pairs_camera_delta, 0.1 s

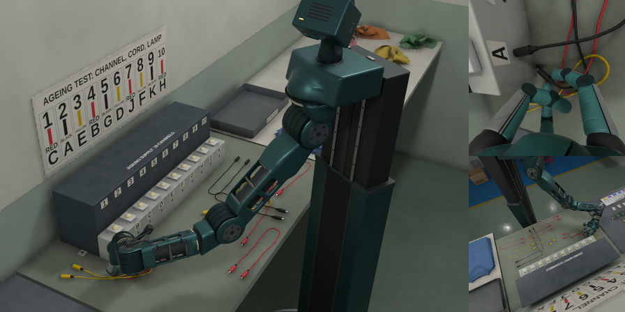R -325 318 1742, -19 50 85, 28 85 -44, 28, tips 0 30 107, 16 9 152, -16 9 153. Base. Camera 2009, 3 -84 -53

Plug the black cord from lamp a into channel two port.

position x=+0 y=+4 z=+5 rotation rx=+0.1 ry=+0.1 rz=-0.2 grip=-18 thumb thumb_x=+0 thumb_y=+0 thumb_z=+0 index index_x=-11 index_y=-6 index_z=-5 middle middle_x=+11 middle_y=-6 middle_z=-5 | base forward=+0 left=+0 turn_left=+0.0
